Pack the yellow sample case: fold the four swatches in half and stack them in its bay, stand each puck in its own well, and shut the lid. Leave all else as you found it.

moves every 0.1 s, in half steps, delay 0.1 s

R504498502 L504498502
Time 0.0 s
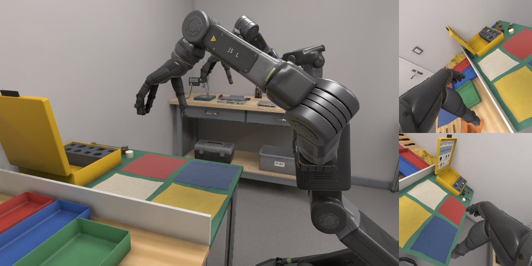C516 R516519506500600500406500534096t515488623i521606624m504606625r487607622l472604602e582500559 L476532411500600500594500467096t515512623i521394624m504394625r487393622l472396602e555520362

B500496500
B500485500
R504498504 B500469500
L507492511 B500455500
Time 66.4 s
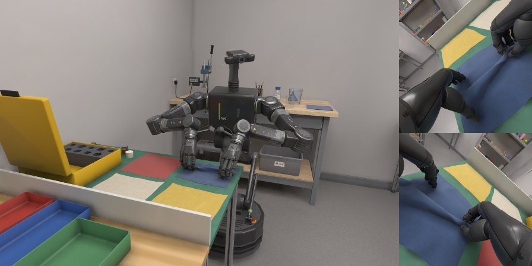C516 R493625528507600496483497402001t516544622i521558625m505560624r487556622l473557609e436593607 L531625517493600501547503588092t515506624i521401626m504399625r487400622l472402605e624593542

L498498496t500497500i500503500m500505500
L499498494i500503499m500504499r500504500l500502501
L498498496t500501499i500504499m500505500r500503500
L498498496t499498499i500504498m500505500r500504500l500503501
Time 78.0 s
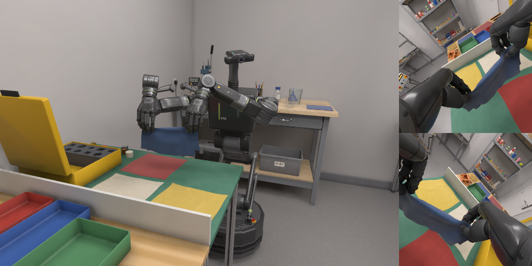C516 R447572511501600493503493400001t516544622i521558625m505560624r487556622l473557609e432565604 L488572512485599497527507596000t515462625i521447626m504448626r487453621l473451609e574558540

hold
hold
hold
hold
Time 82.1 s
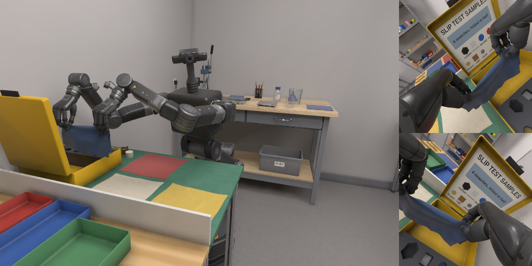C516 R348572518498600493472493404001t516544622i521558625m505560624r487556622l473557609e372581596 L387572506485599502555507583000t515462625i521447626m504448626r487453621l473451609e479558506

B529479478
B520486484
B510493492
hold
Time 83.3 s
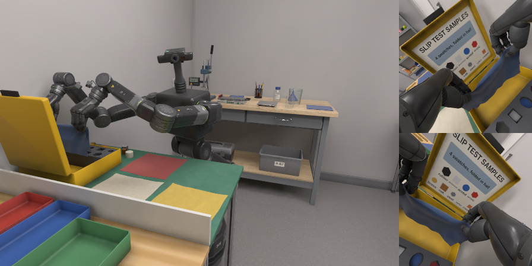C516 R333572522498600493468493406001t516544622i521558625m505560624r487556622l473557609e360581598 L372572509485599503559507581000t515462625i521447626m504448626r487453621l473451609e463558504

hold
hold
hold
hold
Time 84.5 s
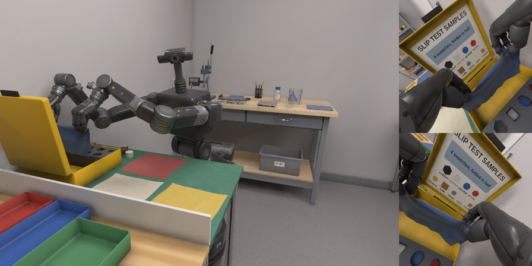C516 R333574524498600493468493406001t516544622i521558625m505560624r487556622l473557609e360583600 L372574511485599503559507581000t515462625i521447626m504448626r487453621l473451609e462560504

R503514512 L503516512
R503516514 L503518512
R501518512 L503518512
R503518510 L503518510
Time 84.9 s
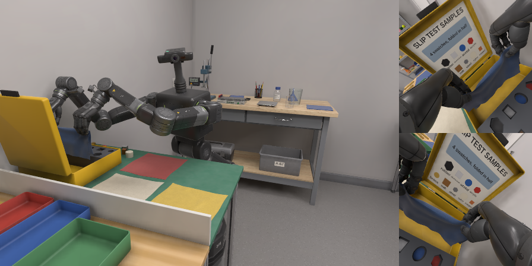C516 R332578527498600493468493406001t516544622i521558625m505560624r487556622l473557609e360587603 L371578513485599503559507581000t515462625i521447626m504448626r487453621l473451609e462562504

R503520510 L503520510500502500500
R503520508 L503522508
R503522506 L504522504
R504524504 L504524502
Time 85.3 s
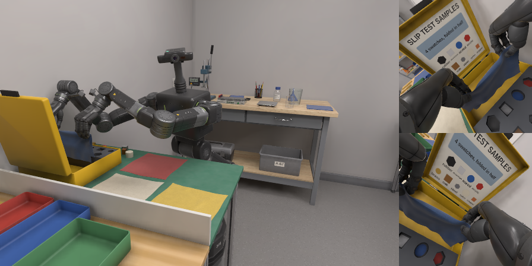C516 R333583528498600493468493406001t516544622i521558625m505560624r487556622l473557609e360591606 L371583515485599503559507580000t515462625i521447626m504448626r487453621l473451609e462566504

R504526504 L504524502
R504526502 L504526504
R504526502 L504526502
R504526502 L504526500
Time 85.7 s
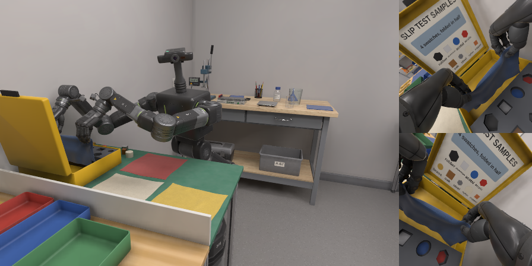C516 R333589529498600493468493406001t516544622i521558625m505560624r487556622l473557609e361595608 L372589515485599503559507580000t515462625i521447626m504448626r487453621l473451609e463569504

R502526500 L502526498
R501522494 L500524496
R499522490 L499524492e504508496
R497522486 L497522486
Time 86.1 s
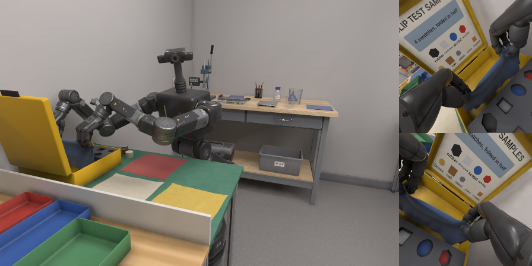C516 R332595528498600493468493406001t516544622i521558625m505560624r487556622l473557609e362598609 L371595514485599503559507580000t515462625i521447626m504448626r487453621l473451609e464572503

R496520481 L496518481
R496518481 L496518481
R498518482 L498520482
R498518484 L498518482
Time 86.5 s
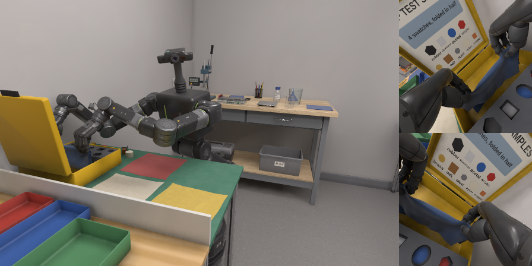C516 R331599524498600493468493406001t516544622i521558625m505560624r487556622l473557609e363599607 L370599511485599503559507580000t515462625i521447626m504448626r487453621l473451609e464574503

R498518484 L498518482
R498516484 L498516484
R498516484 L497516486
R496514483 L498514484
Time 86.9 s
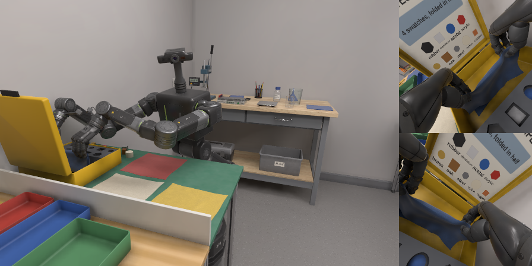C516 R330603521498600493468493406001t516544622i521558625m505560624r487556622l473557609e364600606 L369603507485599503559507580000t515462625i521447626m504448626r487453621l473451609e465576503

R495514485 L498514484
R497512486 L497512486
R499510486 L497512486
R497510486 L497510486
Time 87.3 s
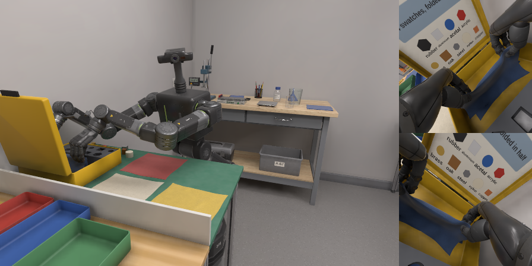C516 R329606517498600493468493406001t516544622i521558625m505560624r487556622l473557609e365600604 L368606504485599503559507580000t515462625i521447626m504448626r487453621l473451609e465578503

R497508486 L497508486
R497508488 L499506488
R499504490 L499506490
hold
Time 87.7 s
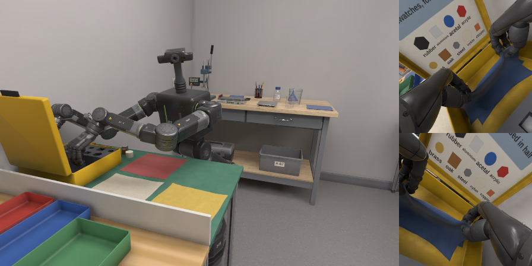C516 R328608515498600493468493406001t516544622i521558625m505560624r487556622l473557609e365599602 L367608501485599503559507580000t515462625i521447626m504448626r487453621l473451609e466578503

R502498498
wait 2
L502498500
R502500498 L502500498
R501504494 L501506494
R499510490 L499510488
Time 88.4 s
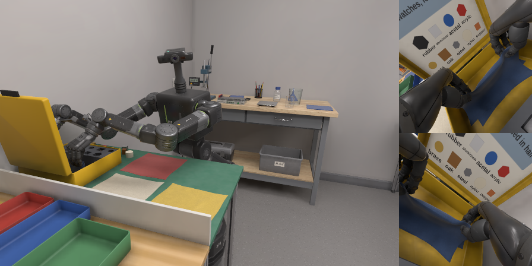C516 R328609514498600493468493406001t516544622i521558625m505560624r487556622l473557609e366599602 L366609501485599503560507580000t515462625i521447626m504448626r487453621l473451609e465579503

R497512486 L497514486
R497514486 L497514486
R497516486 L498516484
R498518484 L498518484
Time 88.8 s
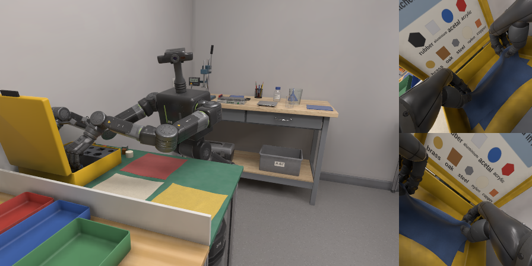C516 R327612511498600493468493406001t516544622i521558625m505560624r487556622l473557609e366599600 L365612498485599503559507580000t515462625i521447626m504448626r487453621l473451609e465580503

R496518481 L498518482
R496518481 L496518481
R496516483 L496518481
R498516484 L498518484
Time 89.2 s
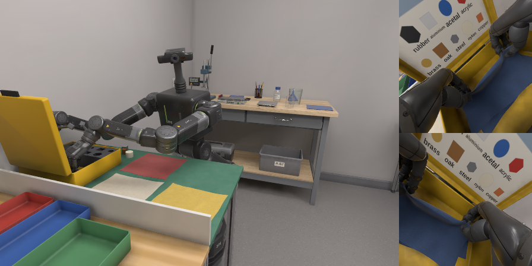C516 R325617507498600493468493406001t516544622i521558625m505560624r487556622l473557609e368598597 L364616494485599503559507580000t515462625i521447626m504448626r487453621l473451609e465582504

R498514484 L498516484e498500504
R497512486 L497514486
R497512486m500499500r500499499 L497510488
R497514486t501513495i499488496l500499500 L499510490
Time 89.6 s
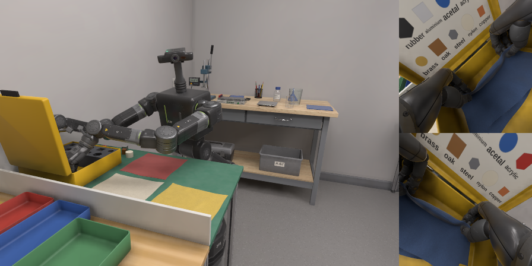C516 R324619505497600492468492406000t516543622i521559625m505557624r487556622l473557609e369598595 L363620491485599503560507580000t515462625i521447626m504448626r487453621l473451609e465582505

Rm499500500 Lt501481494i499512496m500506498
Rt501514494r500499500 L501504492t502479492i499513495m500506497
R501504492504500498500t501515494i499487496m500501499l500499500 Lt502477492i499514495
Rm500501499r500498500l500499500 Lt502475490i499516494m501507496
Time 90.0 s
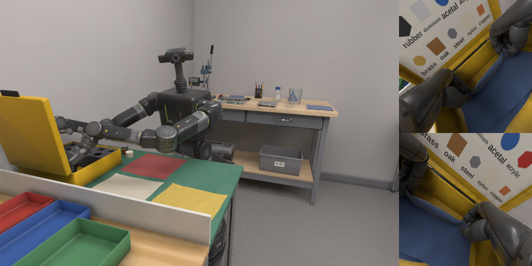C516 R324620505496600491468491406000t516542623i521558626m504554624r487554621l473556609e369598595 L363621491485599502560507580000t515463626i521447626m503449626r487453621l473451609e464583505

Rt501516494
Ri500487495m500501499l500499500 Lt502474490
R502504496500500498500l500499500 L502500496498498502500
R504502502496500502500t501517493i500486495m500500499r500499500 L506498505493498505500
R507500509492500503500l500499500 L509498511489498509500
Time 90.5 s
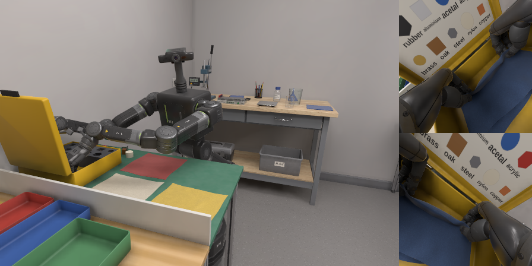C516 R324621505496599490467489406000t516542623i521558626m504555624r487553621l472555609e369600597 L363621491483599500559510580000t516463626i522448626m504449626r487453621l473451609e465583504

R509498513488498503500 L509496513489498511500
R509494513490498503500t500514494i499488495 L509494513491498509500t501476491i498513495m501506497r500499500
R505492511t500506498i499492497m500498499r500502500l500502500 L507492511t500486495i498506497m500502498r500495501l499496501
R504492504498500500500t499497501i499497499m500499501r500505500l500505500 Lt500497498i499498499m500497499r500492500l499493500
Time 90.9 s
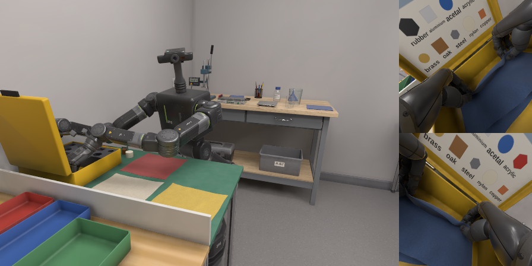C516 R325621506493598482468481407000t517543623i522558626m504558625r487552621l472554609e369605601 L364621492477597493557519580000t516463626i523448626m504448626r487453621l473451609e468585503

Rt498494501i500499499l500505500 Lt499501499i499495499m500496499r500492500l499491500
R502498500t498493501i500499499 Li499496499m500496499r500493500l500495500
Rt499495501 Li499497499l501496500
Rt500498500 Li500499500m500499500r500498500
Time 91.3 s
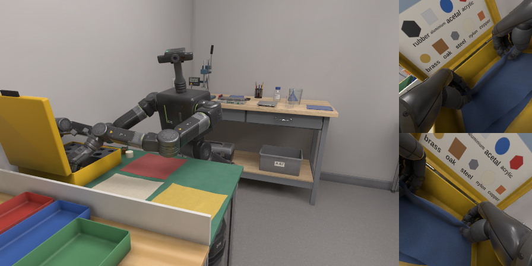C516 R325620506494598482468481407005t515537624i521556625m504557626r487557621l472559609e369605602 L364621493478597493557519580005t515463625i521443625m504443625r487443621l472442609e468585503

hold
Rt500499500i500503501m500503500r501503500l500503500 Lt500503500i500498501m500498500r500498500l500497500
Ri500503500 Li500498500
Lt500502500r500498500
Ri500501500
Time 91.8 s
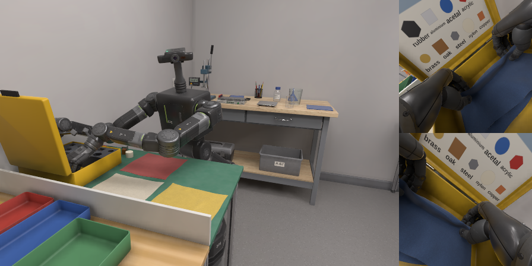C516 R325620506494598482468481407009t515535624i521559625m504559626r488559621l472562609e369605602 L364620493478597493557519580010t515466625i521441625m504441625r487441622l473439609e468585503

Rt500497500i500503500m500503500r500503500l500503500 Lt500503500i500497500m500497500r500497500l500497500
R504496502 L502496502
hold
hold
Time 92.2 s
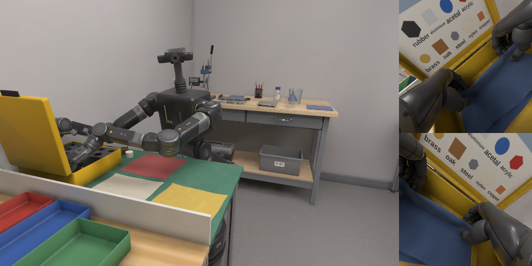C516 R325620507494598482468481407015t515532624i521562625m504562626r488562621l472565609e369605602 L364620493478597493557519580015t515468625i521438625m504438625r487438621l473436609e468585503

Rt500497500i500503500m500503500r500503500l500503500 L504496500t500503500i500497500m500497500r500497500l500497500
hold
hold
hold
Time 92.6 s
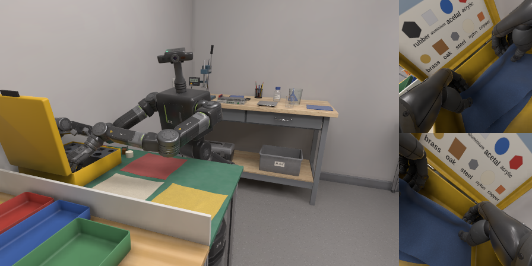C516 R325620507494598482468481407021t514529624i521565625m504565626r488565621l472567609e369605602 L364620493477597493557519580021t515471625i521435625m504435625r487435622l473433609e468585503

R504496502t501497500i500503500m500502500r500503500l500503500 Lt500503500i500497500m500497500r500497500l500497500
hold
Ri500502500 Li500498500m500498500
hold
L504496500
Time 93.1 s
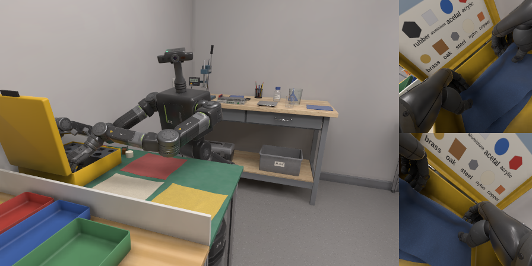C516 R325620507494598482468481407025t515527624i521567625m504567626r488568621l472570609e369605602 L364620493477597493557519580026t514474625i521433625m504433625r487432622l472430609e468585503

R502496500 Lr500499500
Lr500499500
L502496502
R504492502 L502492502
R502484500 L502484500
R502476498 L502478498
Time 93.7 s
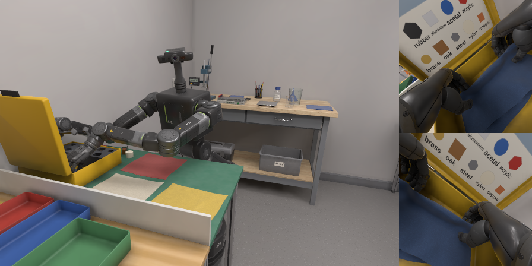C516 R325619507494598482468481407025t515527624i521567625m504567626r488568621l472570609e369605602 L364619493477597493557519580026t514474625i521433625m504433625r487432622l472430609e468585503

R502474496 L502476496
R502476496 L502476496
R502476498 L502476498
R502476498 L500476498
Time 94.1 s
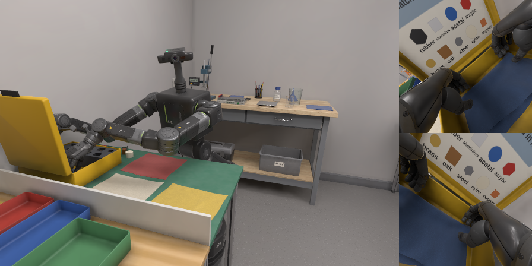C516 R325614506494598482468481407025t515527624i521567625m504567626r488568621l472570609e368603601 L364614493477597493557519580026t514474625i521433625m504433625r487432622l472430609e467583503

R502474498 L500476498e496482498
R502480498 L502480498
R502488500
hold
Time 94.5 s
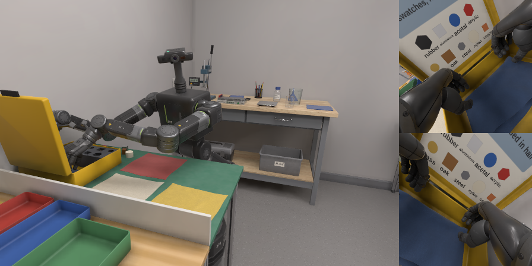C516 R325611506494598482468481407025t515527624i521567625m504567626r488568621l472570609e368601600 L364611492477597493557519580026t514474625i521433625m504433625r487432622l472430609e467580502

hold
hold
R508500503504502500500 L504500502500500498500
R511504507506502499500 L506504505503500494500
R515506510508504497500 L505506509505500492500
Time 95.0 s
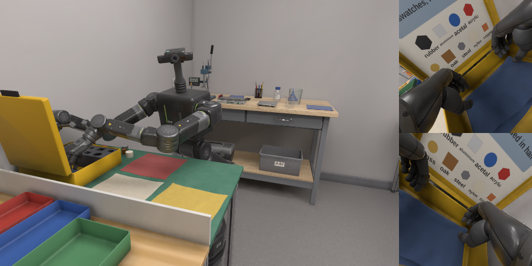C516 R326612506494599484467483407025t515527624i521567625m504567626r488568621l472570609e368601600 L364612493479598494557517580026t514474625i521433625m504433625r487432622l472430609e467580502

R515508512510504497500 L505508509505502492500
R517510510510504497500 L505510509505502492500
R517512510508502497500 L505512507505502492500
R515512510508502497500 L505512509505500492500
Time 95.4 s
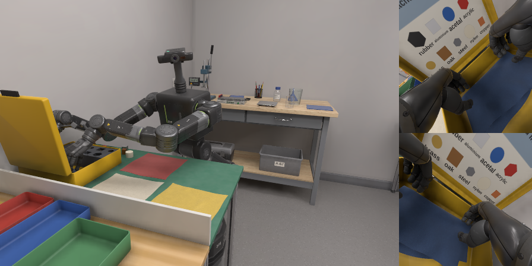C516 R329614509496599490465490407025t515527624i521567625m504567626r488568621l472570609e368602600 L365614494485599498559511580026t514474625i521433625m504433625r487432622l472430609e465580503

R513514509508502497500 L505514507505500494500
R511514507506502497500 L503516506505500494500
R512516505506502499500 L504516504
R508514505504502498500 L504514504500502498500
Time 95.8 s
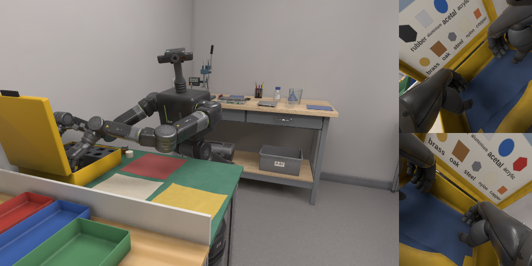C516 R331618511498600496463495407025t515527624i521567625m504567626r488568621l472570609e369603600 L365618496489599501559506580026t514474625i521433625m504433625r487432622l472430609e464581505

R506514503 L504516502500502498500
R504514502 L504516500
R504516502 L502514500
R502514500 L502512500
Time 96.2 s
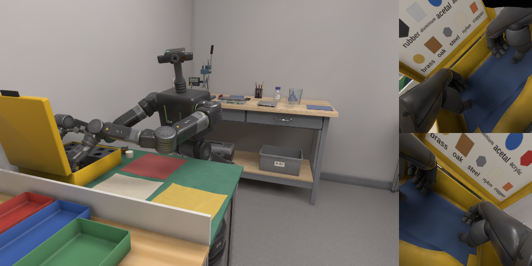C516 R331622511499600496463496407025t515527624i521567625m504567626r488568621l472570609e369605601 L365621496490599501560505580026t514474625i521433625m504433625r487432622l472430609e464583505

R502510500 L502510500
L502506500
Lt501500500
Rt500499500
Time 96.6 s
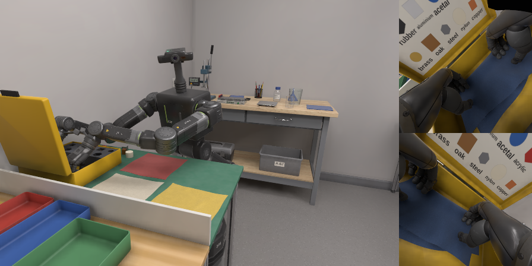C516 R331623511499600496463496407025t515527624i521567625m504567626r488568621l472570609e369605601 L365623496490599501560505580026t514474624i521433625m504433625r487432622l472430609e464583505

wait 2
R500500500 L502500502500498500500
R498498498500498500500 L502498504500496500500
R498498498500496500500 L501498506
R498498498500496500500 L501498506500496502500t501500500
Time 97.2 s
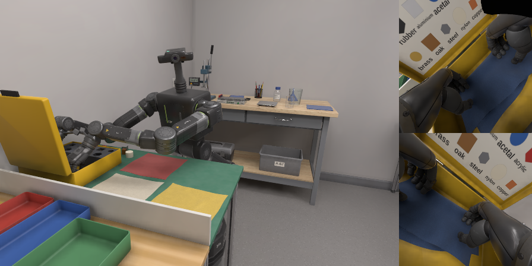C516 R331623511499600497464497407026t515526624i521567625m504567626r488568621l472570609e369604600 L365623496490600501559505581026t515473624i521433625m504433625r487432622l472430609e464583506

R498498500500496502500 L501498506
R498498500500496502500 L501498506500496500500
R498498500t499500501 L502498504500496500500t501501500
R498498498500496500500 L500498504500496500500
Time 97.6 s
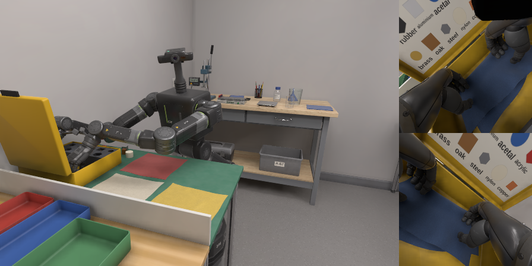C516 R330623510499600497466497406026t515526625i521567625m504567626r488568621l472570609e369604600 L365623497490599501556505583025t515473624i521433625m504433625r487432622l472430609e463584506

R498498498 L499498506500496500500
R498500498500496500500 L499498506
R498500498 L501498506500498500500t501502500
R498500498500496500500 L502498504500496500500
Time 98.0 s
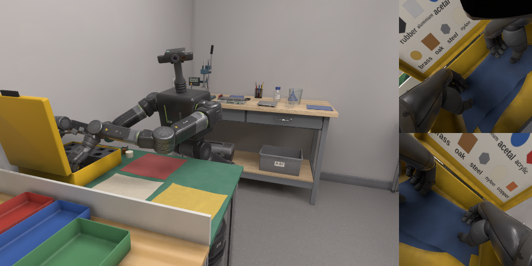C516 R329623510499600497469497405027t515526625i521567625m504567626r488568621l472570609e369602599 L365623499490600501554505584026t516474624i521433625m504433625r487432622l472430609e462583507

Rt499500499 Lt501501501
hold
Rt499501499 L502498500t500498500i500501500m500501500r500505500l500504500
Lt500493498i500504499m500503499r500507500l500507500
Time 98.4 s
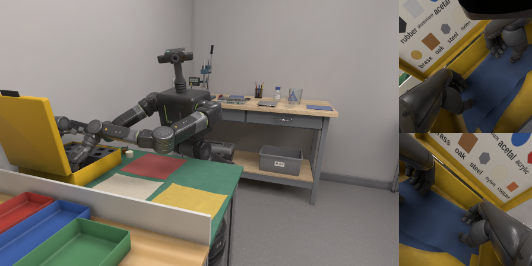C516 R329623510499600497470497405026t515526624i521567625m504567626r488568621l472570609e369602599 L364623499490600501554505584026t516474625i521433625m504433625r487433622l472431609e462583508

hold
Lt500496499m500502500
Lt500501500
R504498500 L506498501i500499501m500499501r500501500
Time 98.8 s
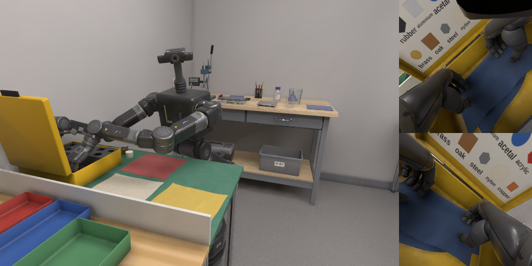C516 R329623510499600497470497405026t515526624i521567625m504567626r488568621l472570609e369602599 L364623499490600501554505584017t516468623i521436624m504435625r487439622l472437609e462583508

R508498499 L508498499t500502501
R510498497 L510498497t500502501l500501500
R512498497 L510496497m500501500r500501500
R510498497t501500500 L510498497i500501500r500502500l500502500
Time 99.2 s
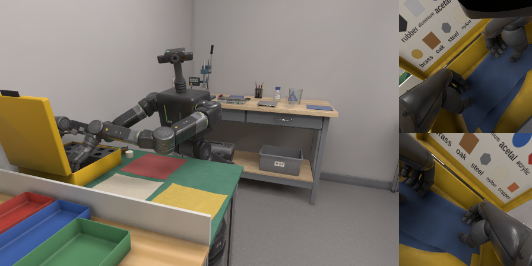C516 R330623509499600497470497405026t514527624i521567625m504567626r488568621l472570609e369603599 L366623498490599500554505584020t516471624i521435625m504435625r487439622l472438609e463584507

R510498497 L510498497
R510498497t502500501 L508494499
R512498497 L506488501t499500500
R512498497 L502486500
